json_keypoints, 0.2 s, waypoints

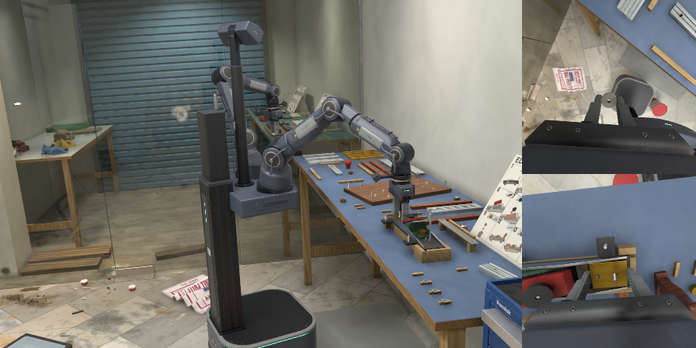R 300 -705 912, -1 0 -100, 27 96 0, 66. L 300 394 1074, 1 1 -100, 24 -97 0, 26. Base. Camera -734 -2073 1499, 35 91 -24, 93 -37 -6
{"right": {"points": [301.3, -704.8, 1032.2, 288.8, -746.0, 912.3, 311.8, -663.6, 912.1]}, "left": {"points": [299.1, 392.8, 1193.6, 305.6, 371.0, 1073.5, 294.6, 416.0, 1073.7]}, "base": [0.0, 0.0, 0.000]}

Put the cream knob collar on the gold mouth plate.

{"right": {"points": [301.5, -704.6, 1032.1, 288.4, -748.3, 912.2, 312.5, -661.0, 912.0]}, "left": {"points": [298.8, 393.1, 1193.5, 302.3, 384.2, 1073.4, 297.6, 403.7, 1073.5]}, "base": [0.6, 0.0, 0.000]}
